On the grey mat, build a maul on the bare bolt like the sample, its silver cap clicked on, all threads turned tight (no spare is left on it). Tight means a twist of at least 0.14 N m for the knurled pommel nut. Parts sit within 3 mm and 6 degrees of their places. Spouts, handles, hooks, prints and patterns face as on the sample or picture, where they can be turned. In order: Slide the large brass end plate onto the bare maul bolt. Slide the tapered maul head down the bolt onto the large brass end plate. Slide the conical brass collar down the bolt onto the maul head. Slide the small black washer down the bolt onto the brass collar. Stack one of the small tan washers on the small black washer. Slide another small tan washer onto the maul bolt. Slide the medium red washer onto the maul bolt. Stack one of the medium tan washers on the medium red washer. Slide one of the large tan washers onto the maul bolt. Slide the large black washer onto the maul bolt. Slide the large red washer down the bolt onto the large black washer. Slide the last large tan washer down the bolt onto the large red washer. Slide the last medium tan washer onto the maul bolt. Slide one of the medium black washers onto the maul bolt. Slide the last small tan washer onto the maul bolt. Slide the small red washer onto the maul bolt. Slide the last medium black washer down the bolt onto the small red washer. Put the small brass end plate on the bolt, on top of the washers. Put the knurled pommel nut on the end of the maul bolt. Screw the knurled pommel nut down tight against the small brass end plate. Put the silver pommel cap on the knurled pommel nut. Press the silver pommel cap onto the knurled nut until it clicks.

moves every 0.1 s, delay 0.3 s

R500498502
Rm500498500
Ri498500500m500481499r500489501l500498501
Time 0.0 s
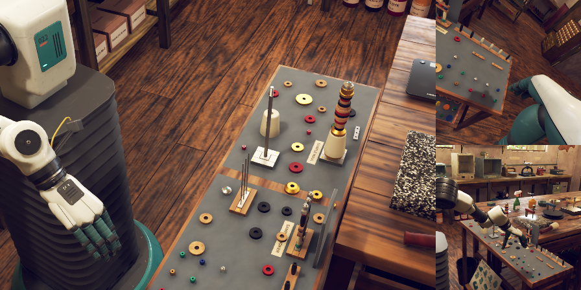C542 R442703411500600500585500447096t515488623i521606624m504606625r487607622l472604602e348619432

Ri496500500m500456485r500458494l502476507
Ri495500500m502445462r502437467l506446496
Rm502459456r503449447l507439468
Ri498500500m502482469r502476456l505461455
Rr501496479l501489465
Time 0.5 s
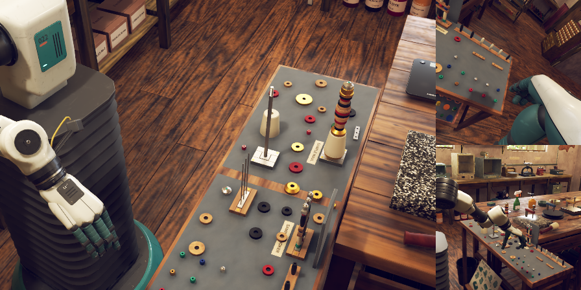C542 R442703411500600500585500447086t515488623i518605624m504573618r487577620l473589608e348619433

Rm500499493l500501483
Rr500500498
R500496501r500501496l501500497
R500490501e498494500
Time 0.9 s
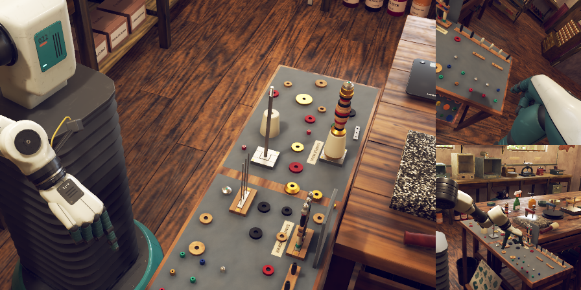C542 R442703411500600500585500447072t515488623i516605624m506544579r490539570l478539564e348619433

R500482501r500500498e499484501
R500474502r500500499e499476502
R500472502e499474503
R500474502e499477502
